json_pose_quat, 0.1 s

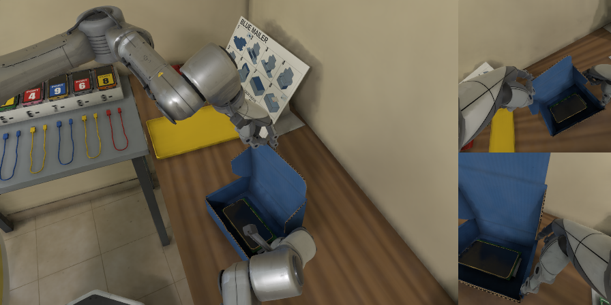R 649 -172 88, -1 42 -91, 100 0 -1, 74, tips 8 -12 132, 17 110 135, 7 47 80, -11 44 71. L 638 -20 287, -19 -1 -98, -98 -5 19, 0, tips 27 -86 101, 31 -120 131, 5 -44 70, -11 -41 63. Base. Camera 372 -407 795, 34 59 -74, 86 -50 -1
{"right": {"position": [0.649, -0.172, 0.088], "rotation": [0.156, -0.692, -0.689, -0.149], "gripper": 0.074, "thumb": [0.008, -0.012, 0.132], "index": [0.017, 0.110, 0.135], "middle": [0.007, 0.047, 0.080], "ring": [-0.011, 0.044, 0.071]}, "left": {"position": [0.638, -0.020, 0.287], "rotation": [0.069, 0.722, -0.685, -0.064], "gripper": 0.000, "thumb": [0.027, -0.086, 0.101], "index": [0.031, -0.120, 0.131], "middle": [0.005, -0.044, 0.070], "ring": [-0.011, -0.041, 0.063]}, "base": [0.000, 0.000, 0.000]}

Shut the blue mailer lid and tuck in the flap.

{"right": {"position": [0.648, -0.171, 0.075], "rotation": [0.159, -0.693, -0.688, -0.146], "gripper": 0.060, "thumb": [0.009, -0.006, 0.133], "index": [0.016, 0.098, 0.138]}, "left": {"position": [0.596, -0.023, 0.279], "rotation": [0.086, 0.720, -0.684, -0.080], "thumb": [0.027, -0.085, 0.102], "index": [0.031, -0.118, 0.131]}}
